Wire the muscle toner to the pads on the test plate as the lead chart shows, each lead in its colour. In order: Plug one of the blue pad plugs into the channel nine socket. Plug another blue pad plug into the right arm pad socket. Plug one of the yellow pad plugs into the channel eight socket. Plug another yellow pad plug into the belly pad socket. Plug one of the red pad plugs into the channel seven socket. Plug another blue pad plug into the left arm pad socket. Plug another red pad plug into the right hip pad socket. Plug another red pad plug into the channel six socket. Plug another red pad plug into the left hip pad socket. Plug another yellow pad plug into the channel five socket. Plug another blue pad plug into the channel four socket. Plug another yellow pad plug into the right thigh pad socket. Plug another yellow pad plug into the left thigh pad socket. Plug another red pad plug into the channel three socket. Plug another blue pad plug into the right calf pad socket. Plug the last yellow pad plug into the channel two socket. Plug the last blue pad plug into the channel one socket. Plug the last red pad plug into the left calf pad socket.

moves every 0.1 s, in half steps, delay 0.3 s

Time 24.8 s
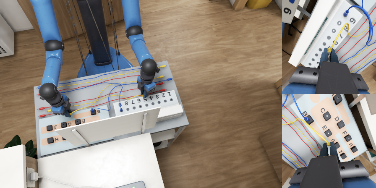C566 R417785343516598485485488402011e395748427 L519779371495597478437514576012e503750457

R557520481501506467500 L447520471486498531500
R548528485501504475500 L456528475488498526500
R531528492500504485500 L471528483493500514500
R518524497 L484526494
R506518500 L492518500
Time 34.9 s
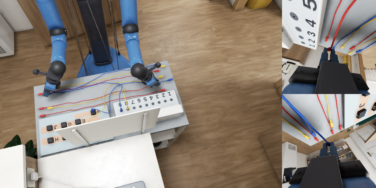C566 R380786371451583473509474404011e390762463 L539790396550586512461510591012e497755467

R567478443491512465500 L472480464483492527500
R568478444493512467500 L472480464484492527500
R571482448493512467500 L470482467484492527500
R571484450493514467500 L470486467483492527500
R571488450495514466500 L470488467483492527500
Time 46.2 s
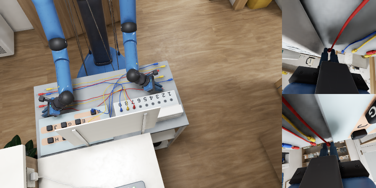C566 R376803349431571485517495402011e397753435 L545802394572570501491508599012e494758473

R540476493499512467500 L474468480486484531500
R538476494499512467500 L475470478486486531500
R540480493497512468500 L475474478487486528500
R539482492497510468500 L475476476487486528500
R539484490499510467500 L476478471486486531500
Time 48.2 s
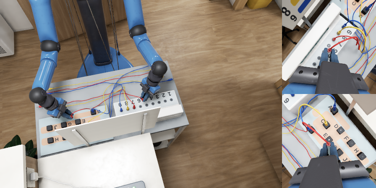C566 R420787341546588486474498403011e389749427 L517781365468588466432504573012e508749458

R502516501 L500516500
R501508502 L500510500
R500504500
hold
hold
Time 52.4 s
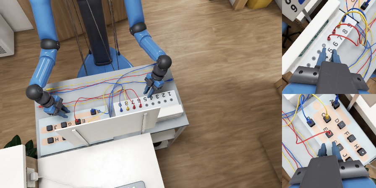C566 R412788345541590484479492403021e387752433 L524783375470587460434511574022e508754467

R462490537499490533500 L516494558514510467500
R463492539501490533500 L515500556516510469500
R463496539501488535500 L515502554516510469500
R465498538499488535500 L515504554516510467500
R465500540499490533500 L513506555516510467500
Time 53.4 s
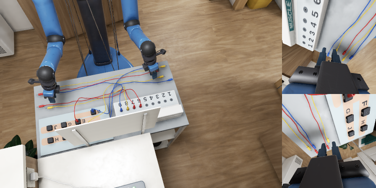C566 R391784365482597484508485401021e391758446 L533781405524596488460521589022e498759480

R465512540501494535500 L513516557519506470500
R465516540501494535500 L513520555519506470500
R466520542501494535500 L511524555521504470500
R467528540499496535500 L511530555521502470500
R470534535499498533500 L512536551519500470500
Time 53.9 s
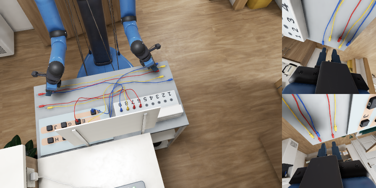C566 R381786376452586482519490402021e391761459 L537785421550586502472515595022e493762492

R475540530501498533500 L510544543519500470500
R481546522501498533500 L507548533519498472500
R491540513499498525500 L503542520515498477500
R495528505498500517500 L500532508508498483500
R498514501498500509500 L501516502504500491500
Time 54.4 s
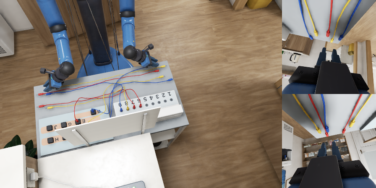C566 R374794385430569480524497403021e388762471 L539794433571569514476504597022e491762504

R500504500 L500504500
R501500502
hold
hold
hold
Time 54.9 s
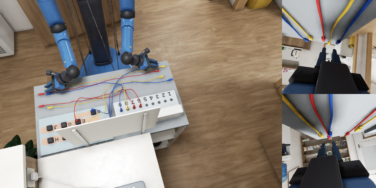C566 R372801387421557479525500403021e388762473 L540801436580557520475500597022e491762504

R484510494502502501500 L518510504
R466522488 L535522507501498502500
R457528487 L542530509
R458530489 L542530509
R467526492 L534524510
R478518496500500500478 L522518506500500500478
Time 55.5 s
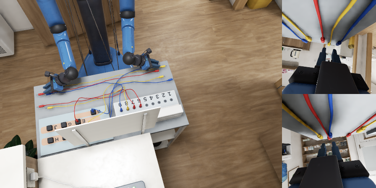C566 R370802386420557480524501403021e388762472 L542802437579557520475500597022e491762504

R489510497 L511512503
R496506499 L505506503
hold
hold
hold
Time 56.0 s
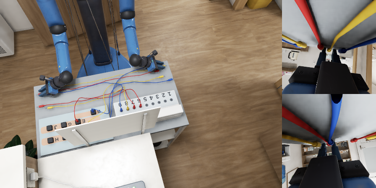C566 R361809383420557481524501403013e388762471 L552809439579558521474500597021e491762504

hold
hold
hold
R510478497499502490500 L494480493495500505500
R522454490497504480500 L488456485491498513500
R533444475495506472500 L484446473485494521500
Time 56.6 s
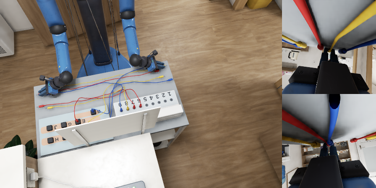C566 R361809383420557480524500403011e388762471 L552809439579558521474500597011e491762504

R540450462494508469500 L484446463482492526500
R543458453493510467500 L486450454481492528500
R544464449493510467500 L486456448481492528500
R544470447493510467500 L487464443481492528500
R546476446493512465500 L487468443481490528500
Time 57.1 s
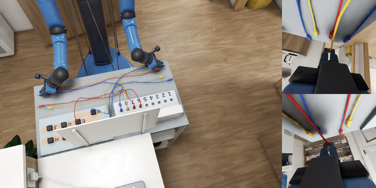C566 R369798377434573481518491402011e389762467 L548797432567573516470507595011e491763501

R546478448495512464500 L485470444481490528500
R545480451495510466500 L485472444480492526500
R547482450493510467500 L485474444479492529500
R547484452493512465500 L485478444481490528500
R547486452495512464500 L483482445481490528500
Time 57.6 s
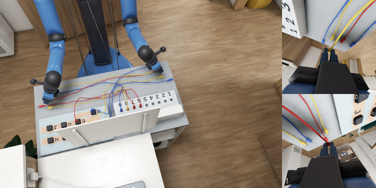C566 R381790362459589482503482402011e391759450 L544788416544590505459515590011e496761487

R550488454495512466500 L482482447481492530500
R550488455495512466500 L482484447483492529500
R548488456495512466500 L481484445483492529500
R548490456497514466500 L479486446481492530500
R551492457497514466500 L479490446481492530500
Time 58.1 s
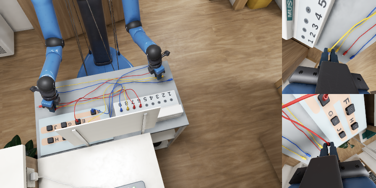C566 R395787349488597480485478404011e392754437 L539782401518598490447518583011e501758476

R551494459497512466500 L477492446484492531500
R549496460497512466500 L477492444486494531500
R549500460497514466500 L477496444486494531500
R551502459497514466500 L475500445484494531500
R552508461497512466500 L474506443484496531500
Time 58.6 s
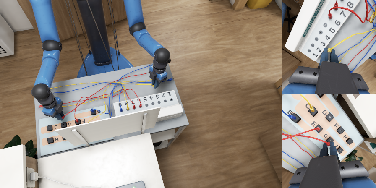C566 R409785337517596477467484407011e391749428 L533780385491596475436513575011e507754468

R548512464499512465500 L475514445486496531500
R543520468498512469500 L477522454488496526500
R536528474498508478500 L482528465491498519500
R525528485499504488500 L488526478495500512500
R512522492 L494522491
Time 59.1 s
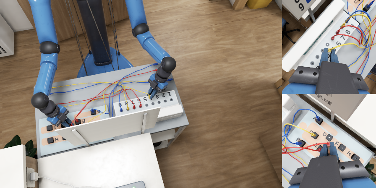C566 R423787326544586473452497412011e391745422 L527781370465586462430503571011e512751462

R506516498 L498516499
R502510501 L498510501
hold
L500500500502502499500
hold
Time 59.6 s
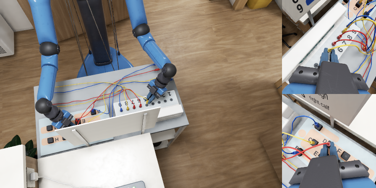C566 R428793323549582471449500414011e392743420 L524787365459582459430500571011e512749460

hold
hold
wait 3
R500510500499500498500 L500510500498500501500
R499518498 L501518502496500501500
R499516498 L501518502
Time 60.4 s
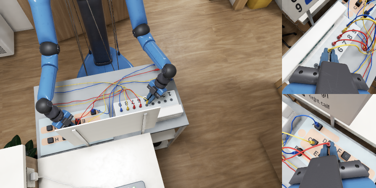C566 R428793323549582471449500414011e392743420 L524788365459582460430500572011e513749460

R500512500 L500514500
R501514502 L500514500
R501518502 L500516500
R501522502 L499522502
R499528502502500501500 L499528504504498499500
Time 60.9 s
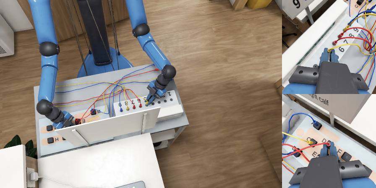C566 R428797322550581471449500414011e391743419 L524792365458581459430500572011e512750461

R499530504505500503500 L499530504506500498500
R499534504505500505500 L500532506508500498500
R499532504 L499528504
hold
hold
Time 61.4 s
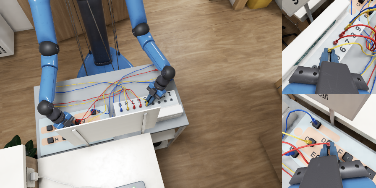C566 R428800323551581470449500414011e391742419 L524795365459581458430502571011e512750461

R499514504503500503500 L499512502504500499500
R499504502501500502510 L500504500502500499510
R499502502 L500502500500500500500
R499502502502500499500
hold
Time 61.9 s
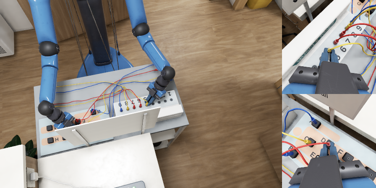C566 R428801323550581469449499414011e391743419 L524795365459581458429501571011e512750461

R499494502 L501494504
R484472510498500501500 L512474515495498497500
R466450521497500503500 L524452527492496494500
R460444529499494513500 L527446538498500486500
R464452535500486523500 L524450543508506477500
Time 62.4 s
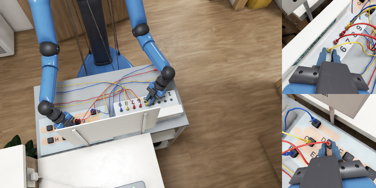C566 R427801323551581470449500414021e391744420 L524795366459581458429501571021e512750462

R467462538501480529500 L519462547513510472500
R467472540502478531500 L514472550512510468500
R468480544502480531500 L508482554514510467500
R470484550503480532500 L505488557514512469500
R469486554503480532500 L502492560514512469500
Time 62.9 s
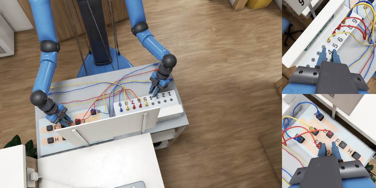C566 R418788331541587473458492410021e389748426 L531783376472587460432512573021e510753467

R469492556503482532500 L501496558514512469500
R471494555503482534500 L499500556514512469500
R473498555503482534500 L499504556516512469500
R474500557503482534500 L496506555516512469500
R472500557503484534500 L496506555514510469500
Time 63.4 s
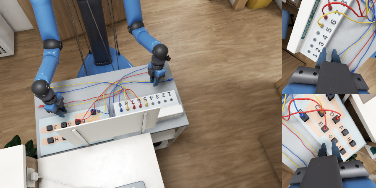C566 R409783345517596479479483404021e391752432 L532779392496596473446521581021e504757473

R472500557503484534500 L497506557516510469500
R472502557502484537500 L497508557517510471500
R472506559502486537500 L496510555517508471500
R472508559503488534500 L496512555519508470500
R472508559503490534500 L495514557519508470500
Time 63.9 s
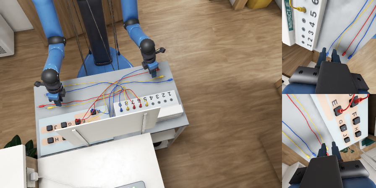C566 R401783360489598482500482402021e393756443 L532780407523596486461522589021e497760483

R473510561502490537500 L495518559519506470500
R471514562502490537500 L495520559521504471500
R471518562504492536500 L493524558521504471500
R471524562504494536500 L492532556519502472500
R473532561502496537500 L496540553519498472500
